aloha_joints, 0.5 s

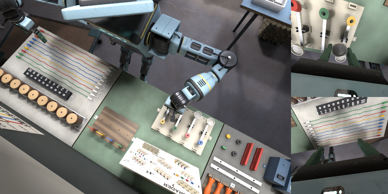R joints 145 67 -84 115 -61 116 -125, 362 -338 380, 0 0 -100, 0 -100 0, 110. L joints 120 101 -100 129 87 -88 27, 303 466 129, 0 -1 -100, -1 -100 1, 47. Torso joints 440. Base. Camera 584 440 1107, -27 -15 -95, -48 88 0
[2.094, 1.770, -1.743, 2.254, 1.525, -1.544, 0.473, 0.42, 2.525, 1.165, -1.464, 2.004, -1.072, 2.018, -2.175, 1.00, 0.440, 0.000, 0.000, 0.000]

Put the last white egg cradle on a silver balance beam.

[2.122, 1.966, -1.788, 2.186, 1.479, -1.546, 0.215, 0.34, 2.522, 1.165, -1.466, 2.005, -1.074, 2.015, -2.176, 1.00, 0.442, 0.000, 0.000, 0.000]
